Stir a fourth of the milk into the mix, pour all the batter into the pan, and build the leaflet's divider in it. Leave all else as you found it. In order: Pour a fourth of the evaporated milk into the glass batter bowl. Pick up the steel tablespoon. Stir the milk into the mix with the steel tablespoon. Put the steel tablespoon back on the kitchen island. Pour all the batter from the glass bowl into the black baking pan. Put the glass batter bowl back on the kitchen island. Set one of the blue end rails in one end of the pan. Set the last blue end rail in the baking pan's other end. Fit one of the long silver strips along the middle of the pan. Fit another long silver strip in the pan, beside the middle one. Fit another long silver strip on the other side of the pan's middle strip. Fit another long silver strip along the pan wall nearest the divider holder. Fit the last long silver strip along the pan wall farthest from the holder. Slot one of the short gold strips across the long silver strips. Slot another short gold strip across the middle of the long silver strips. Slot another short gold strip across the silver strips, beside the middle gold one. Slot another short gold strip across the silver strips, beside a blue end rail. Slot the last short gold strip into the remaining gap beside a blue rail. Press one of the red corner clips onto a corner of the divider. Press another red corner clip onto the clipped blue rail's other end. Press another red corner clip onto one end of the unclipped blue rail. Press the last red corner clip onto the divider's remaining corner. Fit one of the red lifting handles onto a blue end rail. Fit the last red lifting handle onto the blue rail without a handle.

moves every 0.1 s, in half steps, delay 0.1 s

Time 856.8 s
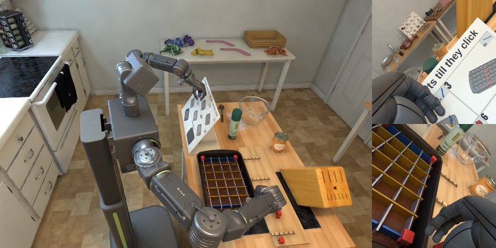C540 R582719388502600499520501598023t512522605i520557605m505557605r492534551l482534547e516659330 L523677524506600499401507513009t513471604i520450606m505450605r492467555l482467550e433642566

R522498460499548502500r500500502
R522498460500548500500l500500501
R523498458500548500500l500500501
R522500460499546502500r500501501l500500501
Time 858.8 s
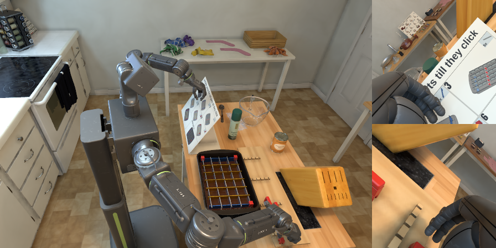C540 R602729356494600500600506507023t512522605i520557605m505557605r492533556l482533550e514660328 L523677524506600499401507512009t513471604i520450606m505450605r492467555l482467550e433642566

R497500501
hold
hold
R499510502500498500500
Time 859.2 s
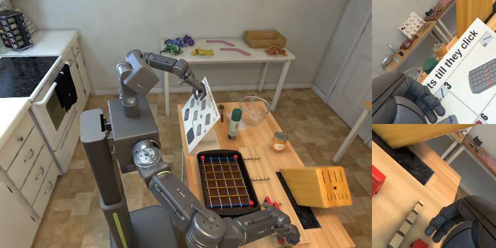C540 R602730356495600500600505506023t512522605i520557605m505557605r492533556l482533550e514660329 L523677524506600499401507513009t513471604i520450606m505450605r492467555l482467550e433642566

R498520504
R498524504
R499522502
hold
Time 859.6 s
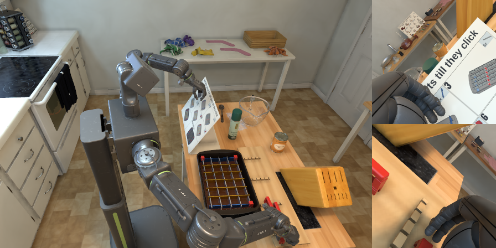C540 R602733356495600500600505507023t512522605i520557605m505557605r492533556l482533550e515661329 L523677524506600499401507513009t513471604i520450606m505450605r492467555l482467550e433642566

hold
R497500501
hold
hold
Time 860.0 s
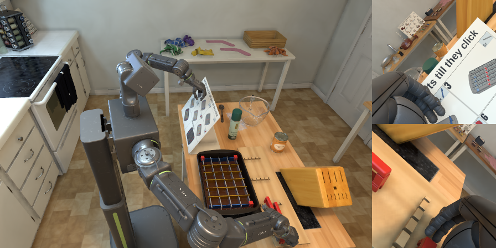C540 R602735356495600500600505507023t512522605i520557605m505557605r492533556l482533550e516661330 L523677524506600499401507513009t513471604i520450606m505450605r492467555l482467550e433642566

Rt500505500i500495500m500495500
hold
Rt500505500i500495500m500495500
Rt501508498i500496499m500497499r500500499
